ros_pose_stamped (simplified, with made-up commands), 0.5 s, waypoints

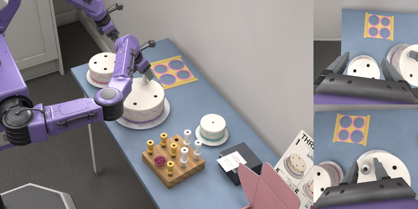R 637 24 142, 43 11 -90, 24 -97 0, 46. L 609 238 184, 46 -7 -88, -15 -99 0, 94. Base. Camera -41 -1410 1474, 33 65 -69, 89 -45 1
right_pose: {position: {x: 0.6371, y: 0.0238, z: 0.1423}, orientation: {x: -0.967, y: -0.117, z: -0.226, w: 0.028}}
right_gripper: {position: 0.0456}
left_pose: {position: {x: 0.6088, y: 0.2379, z: 0.1839}, orientation: {x: 0.968, y: -0.074, z: 0.240, w: 0.018}}
left_gripper: {position: 0.0940}
base: {forward: 0.0000, left: 0.0000, turn_left: 0.000}

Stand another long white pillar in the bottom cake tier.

right_pose: {position: {x: 0.6375, y: -0.0256, z: 0.2000}, orientation: {x: -0.969, y: -0.104, z: -0.223, w: 0.024}}
left_pose: {position: {x: 0.6089, y: 0.2379, z: 0.1835}, orientation: {x: 0.968, y: -0.074, z: 0.240, w: 0.018}}
